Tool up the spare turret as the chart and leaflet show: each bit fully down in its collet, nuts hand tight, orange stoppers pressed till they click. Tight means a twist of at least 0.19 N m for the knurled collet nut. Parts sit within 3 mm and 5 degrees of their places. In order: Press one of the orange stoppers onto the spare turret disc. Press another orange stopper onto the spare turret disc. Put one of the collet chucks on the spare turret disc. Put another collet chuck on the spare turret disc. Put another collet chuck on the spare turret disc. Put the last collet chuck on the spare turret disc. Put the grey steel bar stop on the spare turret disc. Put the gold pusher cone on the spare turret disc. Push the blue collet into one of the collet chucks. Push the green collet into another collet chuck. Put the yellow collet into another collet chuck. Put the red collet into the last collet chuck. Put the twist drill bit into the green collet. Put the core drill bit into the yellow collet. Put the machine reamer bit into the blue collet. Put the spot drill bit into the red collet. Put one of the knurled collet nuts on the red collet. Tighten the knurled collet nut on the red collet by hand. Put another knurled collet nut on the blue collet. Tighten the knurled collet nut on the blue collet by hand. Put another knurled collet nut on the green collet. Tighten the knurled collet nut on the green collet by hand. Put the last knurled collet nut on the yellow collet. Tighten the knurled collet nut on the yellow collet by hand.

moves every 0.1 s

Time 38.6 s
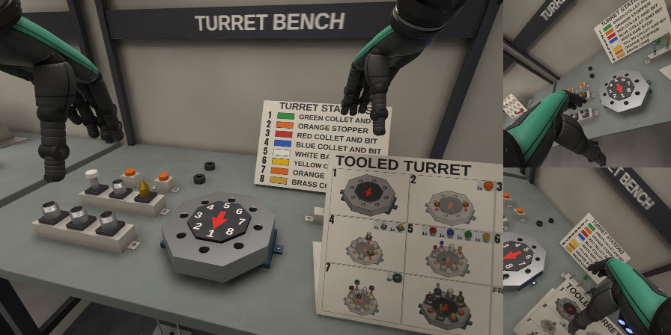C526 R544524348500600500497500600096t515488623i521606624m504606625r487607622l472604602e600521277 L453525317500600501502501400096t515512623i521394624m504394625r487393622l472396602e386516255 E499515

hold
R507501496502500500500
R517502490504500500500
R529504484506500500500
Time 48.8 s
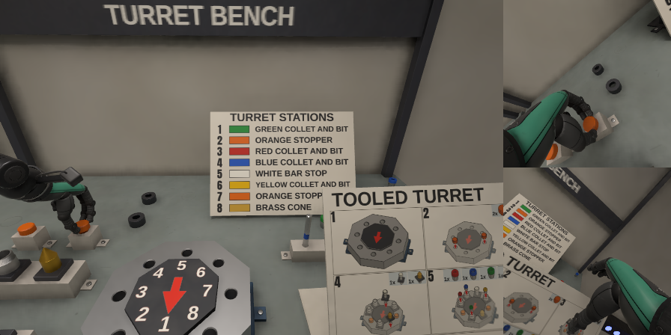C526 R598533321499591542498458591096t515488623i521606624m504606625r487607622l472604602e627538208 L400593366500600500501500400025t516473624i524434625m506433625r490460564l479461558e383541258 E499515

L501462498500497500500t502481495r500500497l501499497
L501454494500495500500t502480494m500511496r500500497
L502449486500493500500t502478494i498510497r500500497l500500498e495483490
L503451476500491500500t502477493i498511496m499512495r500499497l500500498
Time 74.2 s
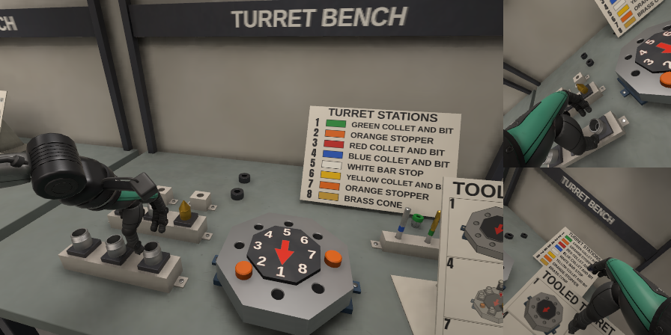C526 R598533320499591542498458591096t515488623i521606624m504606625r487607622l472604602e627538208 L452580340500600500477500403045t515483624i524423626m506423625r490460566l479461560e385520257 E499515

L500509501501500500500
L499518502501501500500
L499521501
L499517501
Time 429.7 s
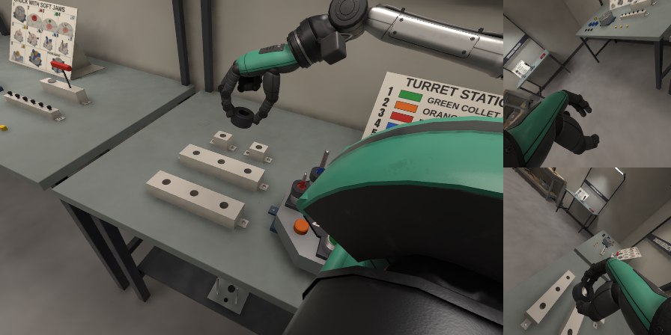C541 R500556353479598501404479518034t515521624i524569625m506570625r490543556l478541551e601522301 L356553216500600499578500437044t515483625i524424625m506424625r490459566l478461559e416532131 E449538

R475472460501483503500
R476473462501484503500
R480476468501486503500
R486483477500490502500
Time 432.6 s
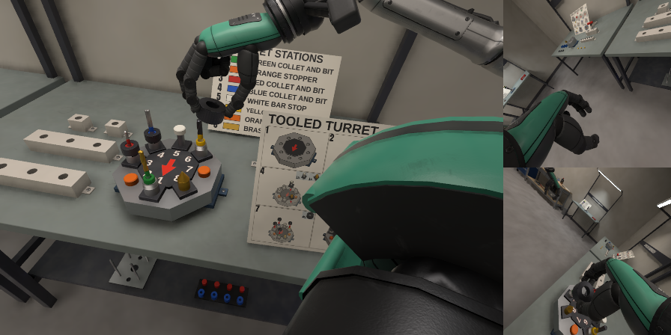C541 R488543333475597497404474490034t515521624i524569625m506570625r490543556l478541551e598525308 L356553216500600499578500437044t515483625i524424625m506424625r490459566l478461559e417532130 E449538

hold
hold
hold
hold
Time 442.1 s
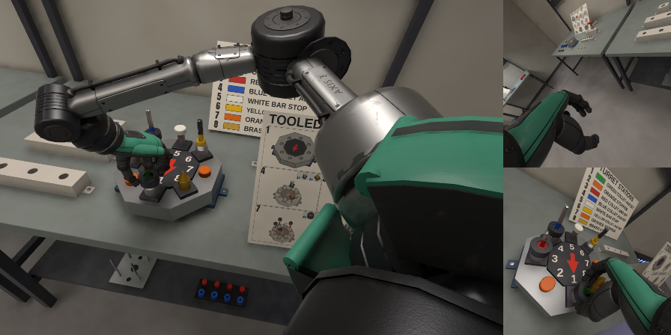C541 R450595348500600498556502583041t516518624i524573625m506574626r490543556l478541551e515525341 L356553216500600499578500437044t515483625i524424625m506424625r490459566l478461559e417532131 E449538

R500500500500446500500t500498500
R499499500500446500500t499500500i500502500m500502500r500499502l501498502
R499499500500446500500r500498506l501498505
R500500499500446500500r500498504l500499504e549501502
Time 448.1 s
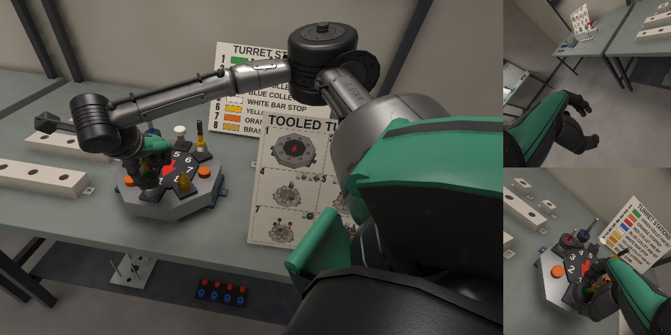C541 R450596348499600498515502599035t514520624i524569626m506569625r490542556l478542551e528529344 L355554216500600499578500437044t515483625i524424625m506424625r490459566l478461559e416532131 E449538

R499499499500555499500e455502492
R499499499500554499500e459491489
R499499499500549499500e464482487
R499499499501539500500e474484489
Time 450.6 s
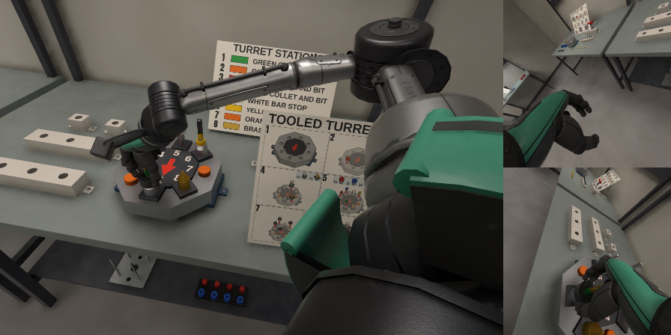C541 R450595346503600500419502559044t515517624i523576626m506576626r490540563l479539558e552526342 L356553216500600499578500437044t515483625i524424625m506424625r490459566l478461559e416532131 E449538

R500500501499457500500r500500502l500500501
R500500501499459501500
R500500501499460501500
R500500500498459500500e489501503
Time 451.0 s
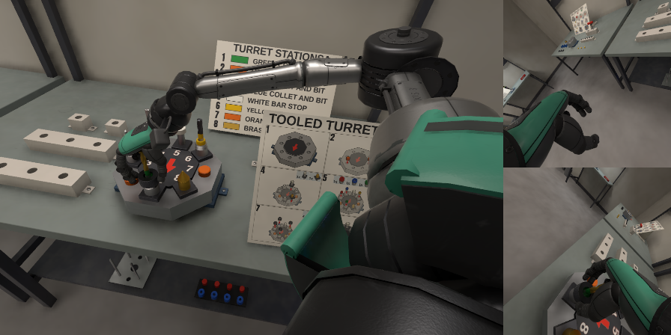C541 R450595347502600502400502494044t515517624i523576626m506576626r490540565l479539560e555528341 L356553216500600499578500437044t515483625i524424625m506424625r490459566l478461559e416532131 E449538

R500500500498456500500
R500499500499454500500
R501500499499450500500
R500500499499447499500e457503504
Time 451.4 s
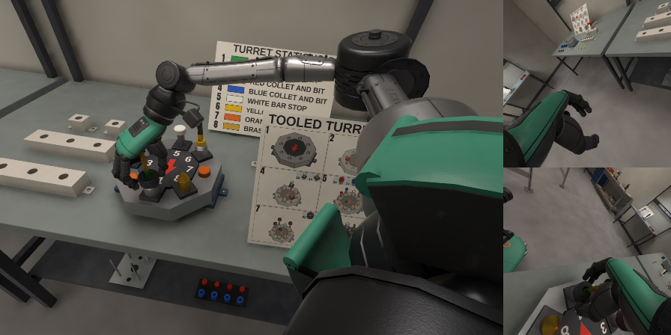C541 R450596347500600503425502434044t515517624i523576626m506576626r490540565l479539560e545530343 L356553216500600499578500437044t515483625i524424625m506424625r490459566l478461559e416532131 E449538

R500500499498446499500
R500499499499446499500
R501500499499445499500e449503495
R501499500499445499500
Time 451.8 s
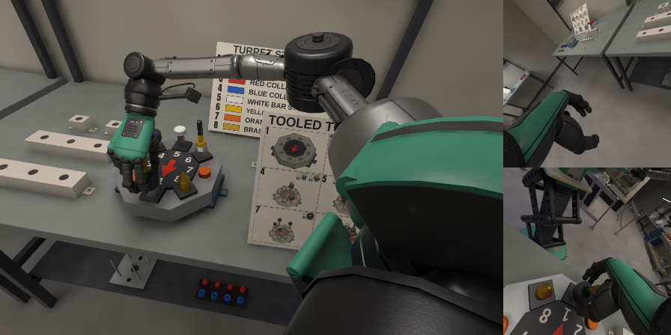C541 R450596347498600502494502400044t515517624i523576626m506576626r490540565l479539560e525532343 L356554216500600499578500437044t515483625i524424625m506424625r490459566l478461559e416532131 E449538

R500499500500446498500e453499489
R500499500500446498500t500501500
R500498500500445499500e467495488
R501499500500449499500
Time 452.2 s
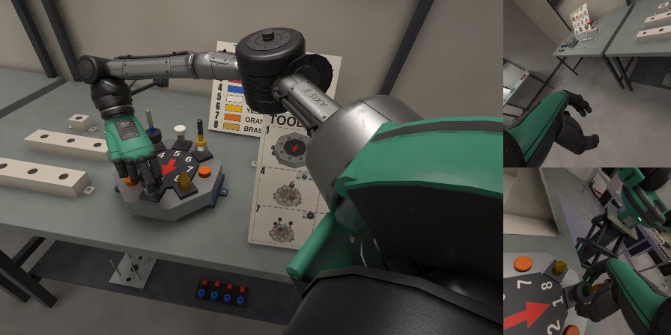C541 R450596347497600500566502425044t515517624i523576626m506576626r490540565l479539560e509531339 L356553216500600499578500437044t515483625i524424625m506424625r490459566l478461559e417532131 E449538

R500499500501460499500
R500499500501473499500
R500499501501487499500
hold
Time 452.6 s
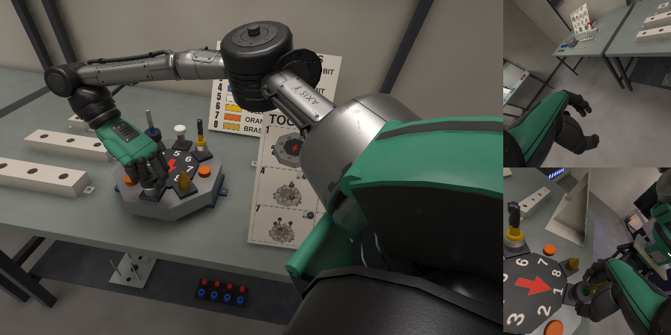C541 R450595347497600500591502458044t515518624i523576626m506576626r490540565l479539560e505529337 L356553216500600499578500437044t515483625i524424625m506424625r490459566l478461559e416532131 E449538

R501500500
R501500500500500499500
hold
R500500500500500500500
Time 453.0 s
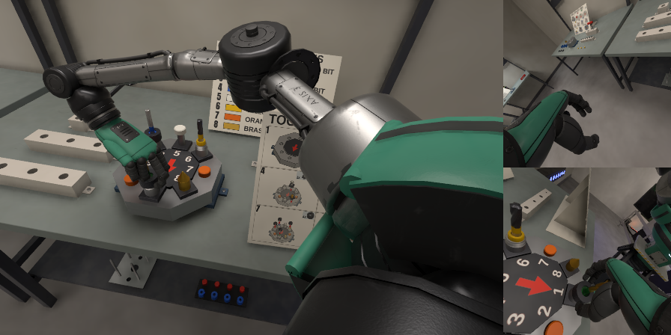C541 R451595347499600500591501459044t515517624i523576626m506576626r490540565l479539560e505530337 L356553216500600499578500437044t515483625i524424625m506424625r490459566l478461559e416532131 E449538

Ri500495500m500495500r500500501
R500500499500503500500i500494500m500494500
R500499499500506500500i500494500m500494500
R500499500500511500500i500494500m500494500e502498500
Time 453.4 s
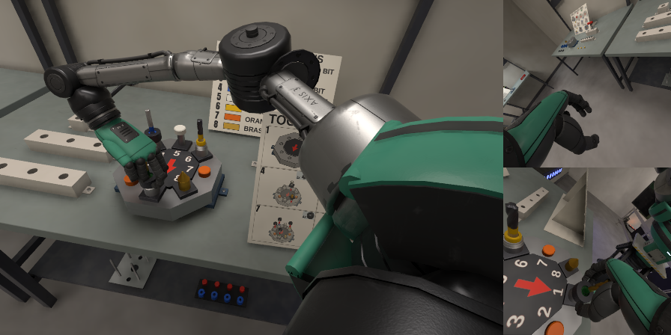C541 R450595347499600500590501456039t515517624i524571626m506571626r490540566l479539560e505530337 L356553216500600499578500437044t515483625i524424625m506424625r490459566l478461559e416532131 E449538

R501500500500521500500t500502500i500498499m500498499
R500500499500536501500t500509499i500496499m500495498r500501499l500500499
R499501499500548501500t501517497i499494498m500492497r500500497l501500497e521504508
R500500500500553500500t502520496i499491498m500492497
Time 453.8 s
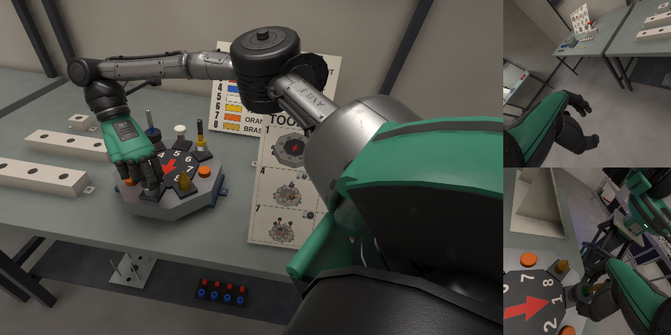C541 R450596347498600501560502420035t514519624i524569625m506568625r490540565l479539559e509531339 L356553216500600499578500437044t515483625i524424625m506424625r490459566l478461559e416532131 E449538

R500500500500554500500t504519496r500500497
R501500499500555501500t504519496i499489498m499491497r500500497l501500497e543500512
R501500499500555501500r500500497
R501500499500555501500t505520496r500500497
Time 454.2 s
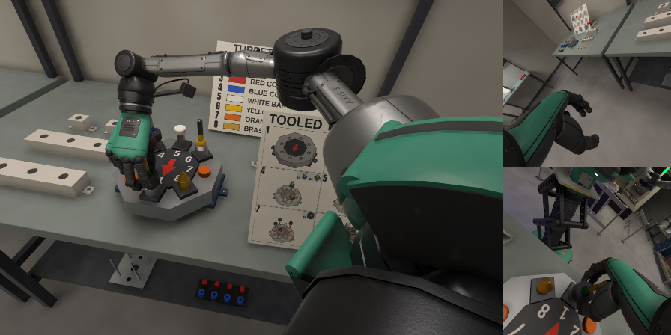C541 R450595346500600502495502400034t513520624i524569625m506568625r490540562l479539556e526531343 L356553216500600499578500437044t515483625i524424625m506424625r490459566l478461559e417532131 E449538

R500500500500554501500t505520496m500492498r500500497l500500498e551496502
R500500500500554501500
R501501499500553501500
R501501499500550501500i498490497r500501498l500501499e537494495
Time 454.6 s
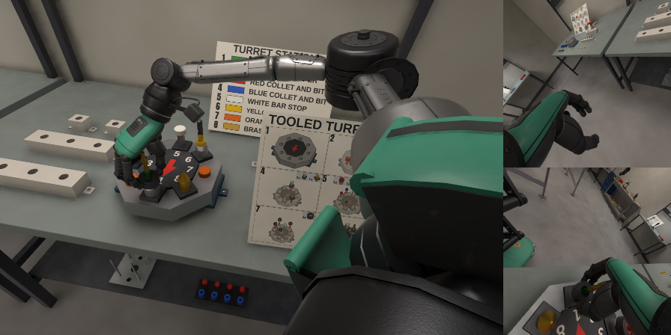C541 R449596347501600501420502439034t514519624i524569626m506568625r491540559l479539553e545530343 L356553216500600499578500437044t515483625i524424625m506424625r490459566l478461559e416532131 E449538

R500500499500547501500
R500500498501543501500
R500500498501540501500t506520496r499501499l500501499
R500500498500539500500e509505498 Le501500500
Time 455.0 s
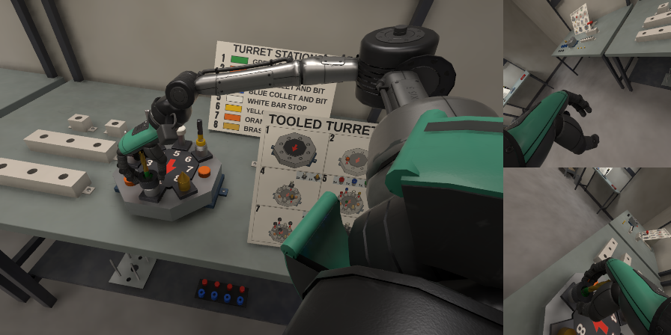C541 R449596347501600500400501498034t514519624i524569625m506568625r490541557l479540552e554527341 L356553216500600499578500437044t515483625i524424625m506424625r490459566l478461559e416532131 E449538

R500501498500541500500e504510499
R500500499501543500500r500502499l500501499
R500500499501546500500
R499500499501550500500
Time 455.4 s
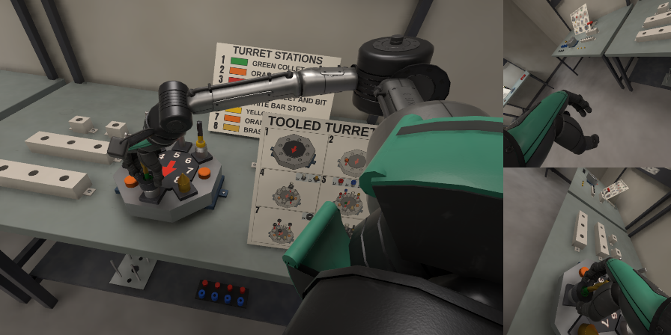C541 R449597347502600499413502549034t514519624i524569625m506567625r490542556l478541551e553530342 L355554216500600499578500437044t515483625i524424625m506424625r490459566l478461559e416532131 E449538

R499500499501554500500e463494507
R498500499501555500500
R499500499501555500500
R499499498501554499500e447496499
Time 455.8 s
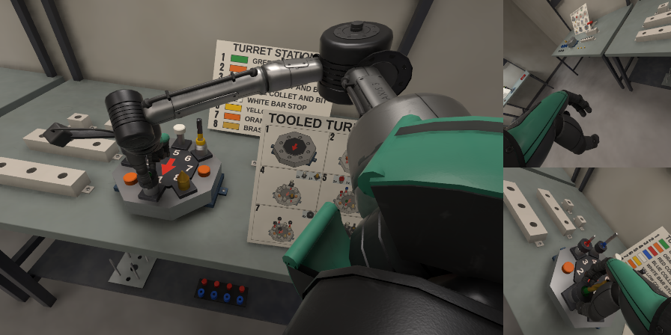C541 R450595348500600498481502598034t514519624i524569625m506568625r490543556l478542551e537528344 L356553215500600499578500437044t515483625i524424625m506424625r490459566l478461559e416531131 E449538

R499500499501554499500
R499500499501554499500
R499500498500554499500e457505492
R500500498500554499500e460492489
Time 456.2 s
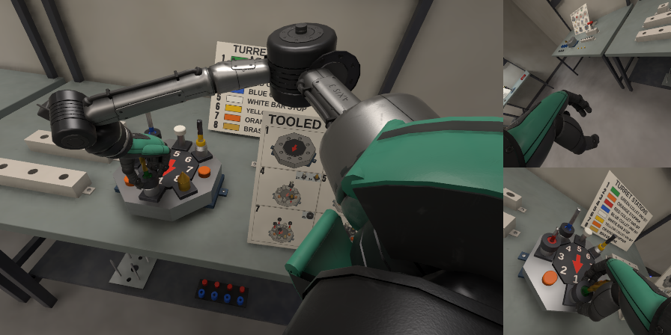C541 R450596348499600498555502583034t515520624i524569625m506568625r490543556l478542551e518529342 L356553216500600499578500437044t515483625i524424625m506424625r490459566l478461559e416532131 E449538

R499500499500548499500e467484488
R499499499500537500500e476485490
R499499500500523500500
R499500501500510500500e493497497
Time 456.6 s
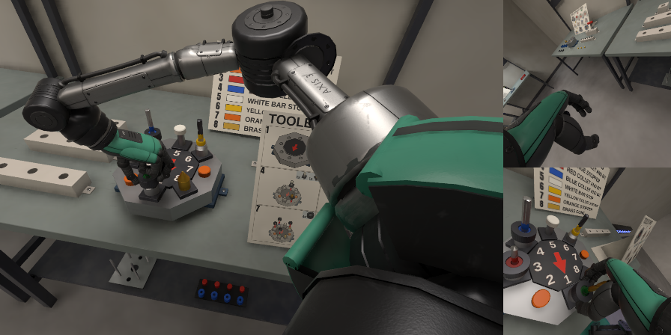C541 R451596347499600499590502543034t516520624i524569625m506568625r490543556l478542551e508524338 L356553216500600499578500437044t515483625i524424625m506424625r490459566l478461559e416532131 E449538

hold
hold
Rt505519496m500493498
R500500500500498500500t502509499i499495499m500496499
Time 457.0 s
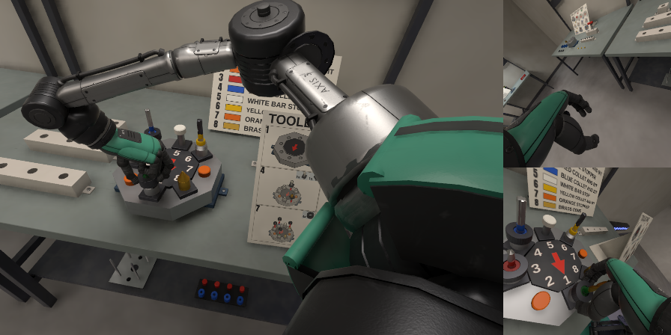C541 R451596347499600499591502540034t515520624i524569625m506568625r490543556l478542551e508524338 L356553216500600499578500437044t515483625i524424625m506424625r490459566l478461559e416532131 E449538

R500499500500495500500t500499500i500501500m500499500
R500499500500490500500m500501500
R499499501500483500500t500498500i500501500m500502500
R499500501500468500500t500498500i500502500m500502500
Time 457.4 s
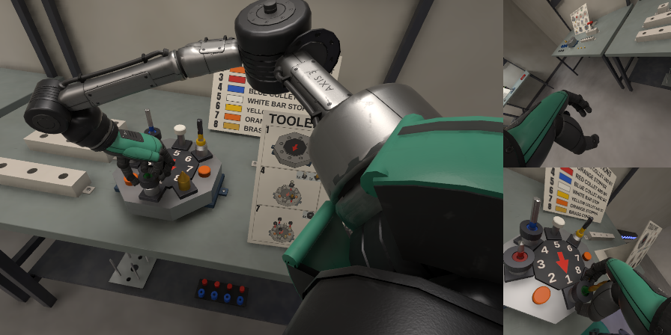C541 R451596347499600499585502552038t516518625i524572626m506570626r490543556l478542551e510523338 L356553216500600499578500437044t515483625i524424625m506424625r490459566l478461559e416531131 E449538

R498500500500454500500t500497500i500503500m500503500e522487505
R498500500500447500500t500497500i500503500m500503499
R499499500501446500500t500499500
R499500500500446500500e542496507
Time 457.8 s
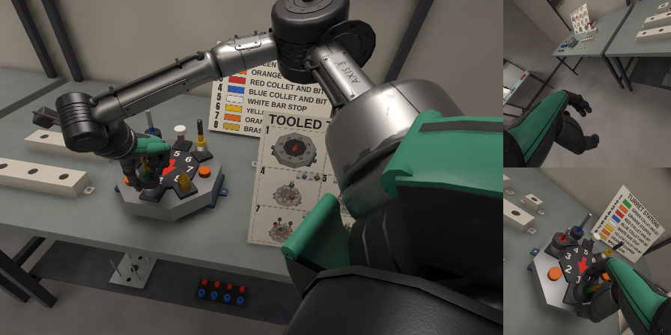C541 R450596347500600498521502598044t515515625i524575626m506574625r490543556l478542551e521519341 L356553216500600499578500437044t515483625i524424625m506424625r490459566l478461559e416532131 E449538

R499499499500446500500t500501500i500501500m500502500r500499502l500499501
R500500499500446500500t500502500r500499504l500498504e552511505
R500500499500446500500l500499503
R500500500500446500500r500499506l501499505
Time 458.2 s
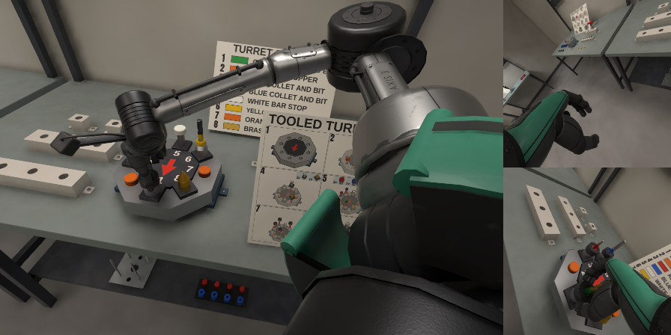C541 R450596347502600499445502584044t516517625i524576626m506576625r490542560l478540554e541522343 L356553216500600499578500437044t515483625i524424625m506424625r490459566l478461559e416532131 E449538

R500500500500447501500r500499505e544517496
R501500500500451501500m501500500r500499505l500500503
R501500500499456500500r500500502l500500502
R500499501499458500500r500500502l500500502
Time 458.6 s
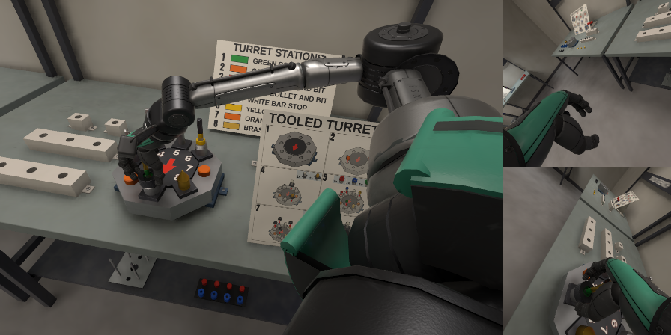C541 R450595346503600501405502530044t516517625i524576626m507576625r490541565l478540558e554526341 L356553215500600499578500437044t515483625i524424625m506424625r490459566l478461559e416531131 E449538

R500500501499459500500
R500500501499460500500e494500502
R500500500498460500500l500499501
R500499500498458500500
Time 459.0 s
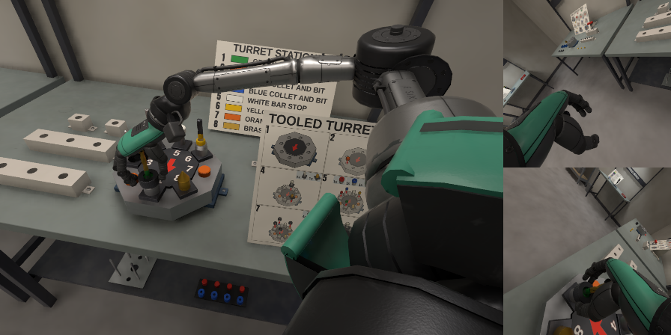C541 R450596346502600502404502472044t516517625i524576626m507576625r490541566l478539559e553527342 L356553216500600499578500437044t515483625i524424625m506424625r490459566l478461559e416532131 E449538

R501500500499455500500
R500500500499451500500l501500500e467503505
R500500499499448500500
R500499499499446500500
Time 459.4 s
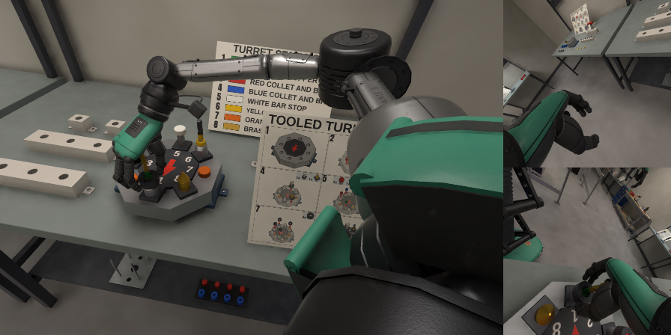C541 R450596347499600503446502416044t515517625i524576626m507576625r490541566l479539560e540530344 L356553216500600499578500437044t515483625i524424625m506424625r490459566l478461559e416532131 E449538

R501500499499445499500e449504499
R501500500499445498500
R501500500500446498500t499501500
R501499500500446499500e454500490
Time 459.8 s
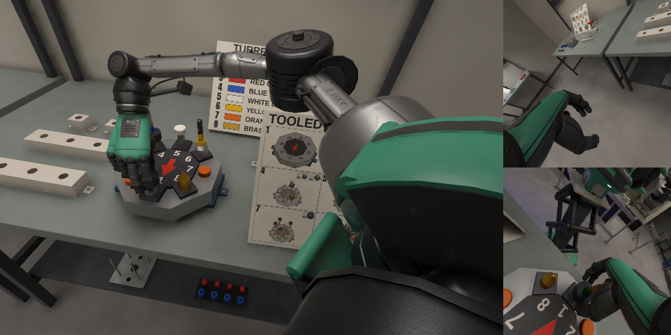C541 R450596347498600502521502402044t515517625i524576626m507576625r490541566l479539559e520531342 L356553216500600499578500437044t515483625i524424625m506424625r490459566l478461559e417531131 E449538

R501499500500445499500
R500499500500445498500e465496487
R500500500501449498500
R500499500501459499500
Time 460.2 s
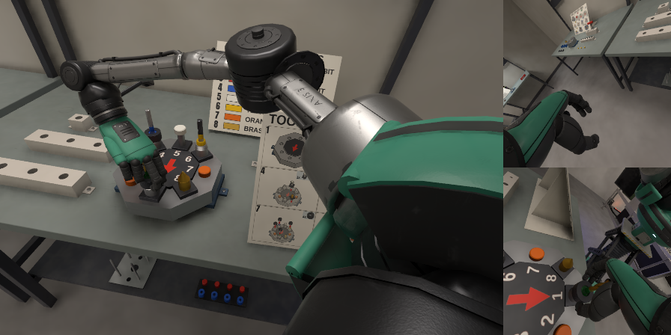C541 R450596347497600500582502443043t515517625i524576626m507576625r490541566l479539559e507530338 L356553216500600499578500437044t515483625i524424625m506424625r490459566l478461559e417532131 E449538

R501499501501471499500
R501499501501485499500
Re496495498
hold
